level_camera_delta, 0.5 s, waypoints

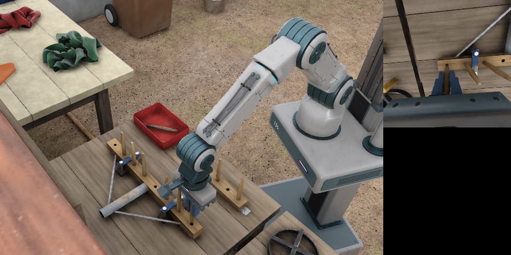R 35 852 572, 1 100 0, -65 1 76, 11. Camera 963, 3 69 72, 100 -4 0

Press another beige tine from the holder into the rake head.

R500531501500500500489
